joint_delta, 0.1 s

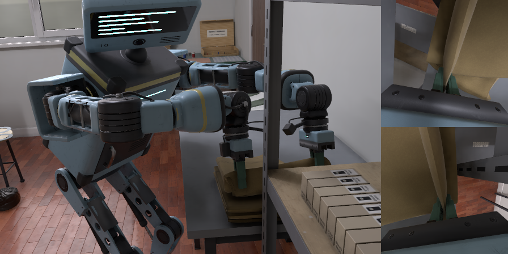R joints 130 18 -98 92 82 -91 27, 561 -83 91, 20 -18 -96, 70 -66 27, 8. L joints 125 7 -94 43 97 -74 -99, 716 66 92, 19 -19 -96, -69 68 -27, 7. Torso joints 329. Base. Camera 994 -859 570, -57 75 -34, 81 59 -5

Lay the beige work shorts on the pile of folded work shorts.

R501500490506483498507499 L494511503521493526514493 B500500500
